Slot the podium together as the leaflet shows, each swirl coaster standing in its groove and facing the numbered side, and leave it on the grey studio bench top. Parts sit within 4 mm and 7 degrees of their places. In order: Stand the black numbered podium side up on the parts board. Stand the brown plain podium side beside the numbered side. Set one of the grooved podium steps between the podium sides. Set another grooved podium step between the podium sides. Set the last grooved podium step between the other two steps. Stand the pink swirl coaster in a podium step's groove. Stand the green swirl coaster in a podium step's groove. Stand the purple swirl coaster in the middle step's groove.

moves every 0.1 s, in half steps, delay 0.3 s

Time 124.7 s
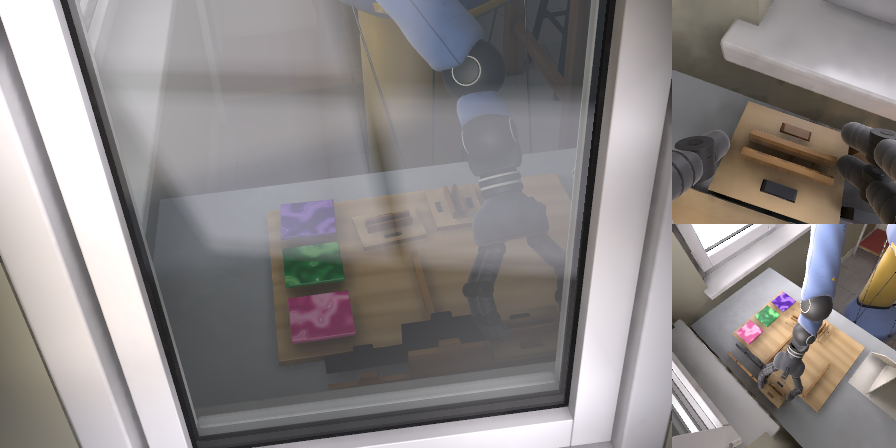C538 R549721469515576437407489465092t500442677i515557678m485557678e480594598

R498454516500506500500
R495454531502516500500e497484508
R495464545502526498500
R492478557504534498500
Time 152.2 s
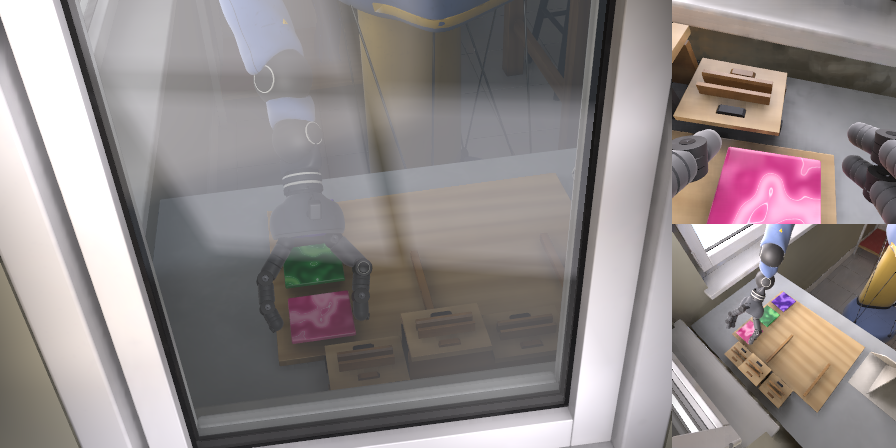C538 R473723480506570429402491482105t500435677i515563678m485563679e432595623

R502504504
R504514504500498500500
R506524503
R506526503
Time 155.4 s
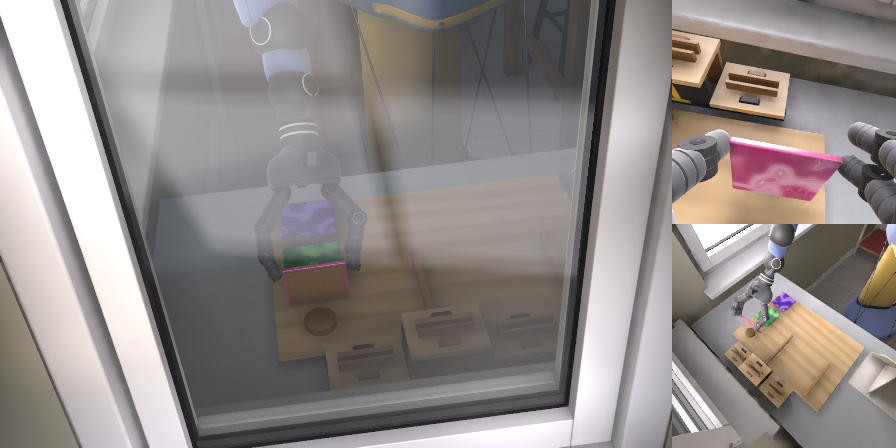C538 R472708495507570429402491482094t500444678i515563678m485558679e430580634

hold
hold
hold
R512490499
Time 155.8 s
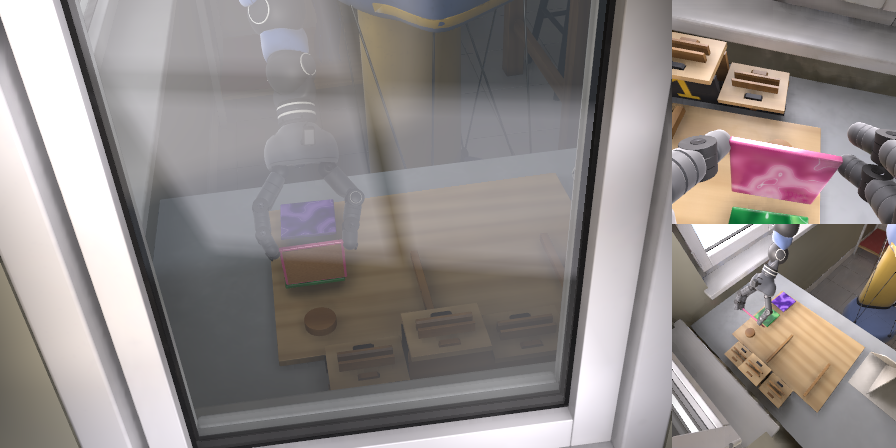C538 R472704499507570429402491482094t500444678i515563678m485558679e429575639

R525484493
R546478483498500500500
R568470475496500500500
R581466469496500500500
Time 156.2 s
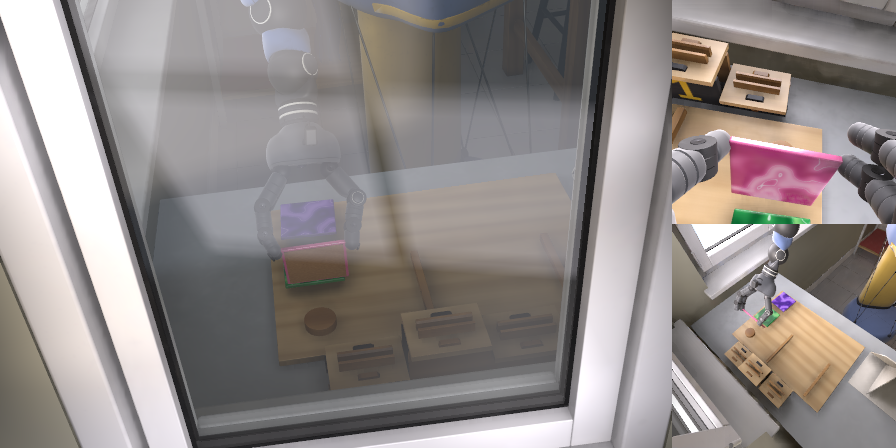C538 R474703498507570429402491482094t500444678i515563678m485558679e430574639

R587462467496500500500
R591462464496500498500
R589464465494500499500
R591466464494500499500
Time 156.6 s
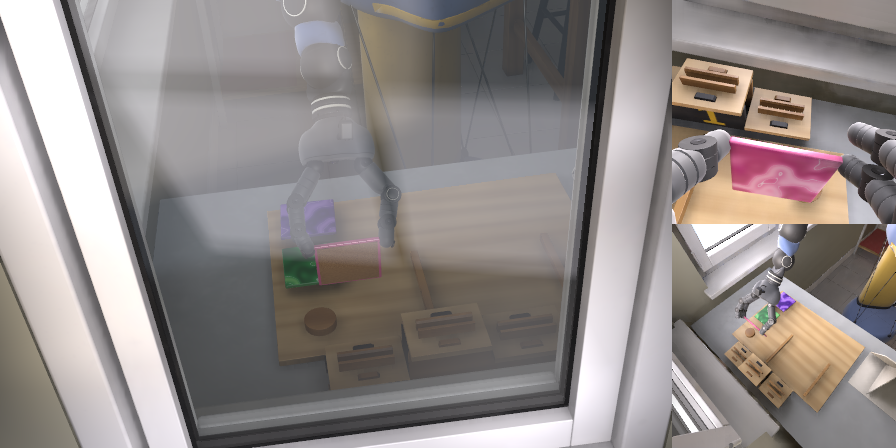C538 R488698492507568427402490482094t500444678i515563678m485558679e435575634

R593466464494500499500
R593468464
R593472464494498501500
R593478464
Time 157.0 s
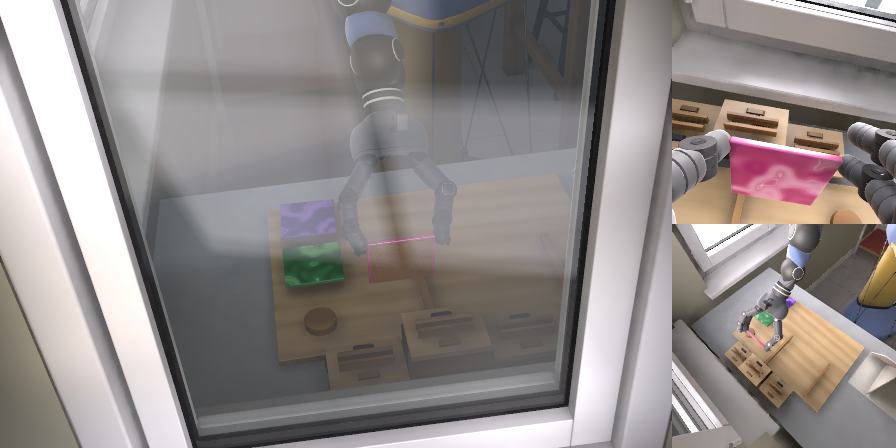C538 R508691483507566425402490483094t500444678i515563678m485558679e447574625

R593484464494500499500
R591496466494500499500
R585510467494500499500
R572526472
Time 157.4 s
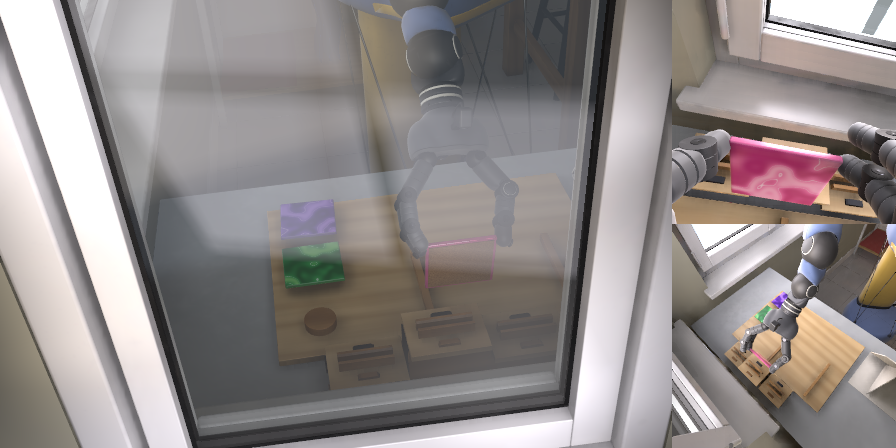C538 R528687474507564423402489483094t500444678i515563678m485558679e463572616

R556536480496498498500e542546457
R533534490e510552465
R508524499e491544475
R500508504e492530485
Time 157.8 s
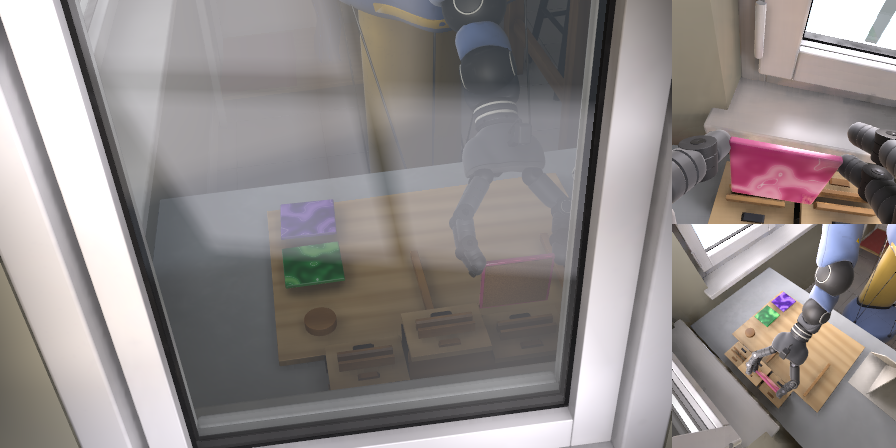C538 R545691467507561421402489483094t500444678i515563678m485558679e480575608

Re499518490
R500496504
hold
hold
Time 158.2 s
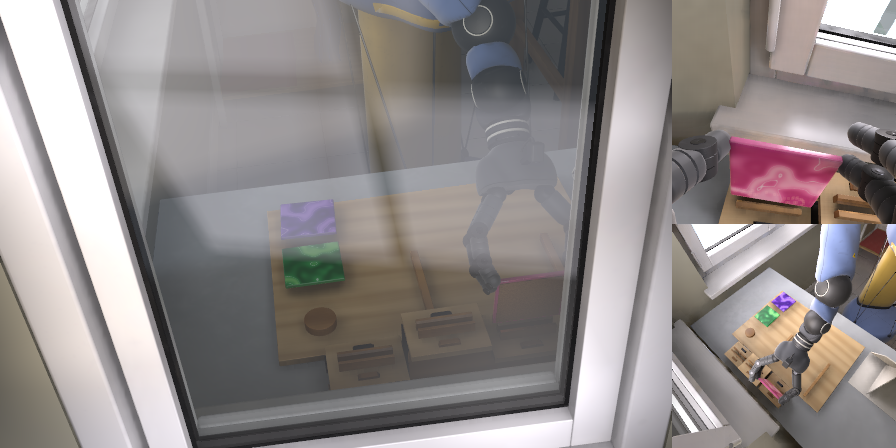C538 R548696466507560421402489483094t500444678i515563678m485558679e481581604

hold
hold
R498492504
hold
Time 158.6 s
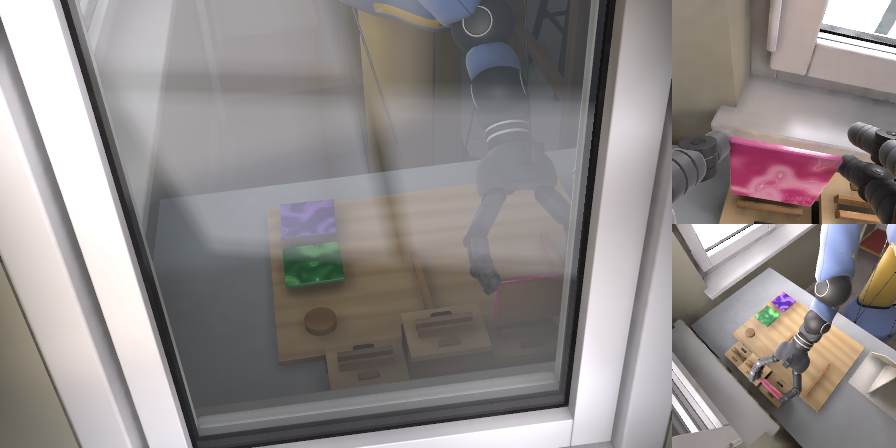C538 R548696466508560421402489483094t500444678i515563678m485558679e480582604

hold
hold
R502502502
R504510504500500502500
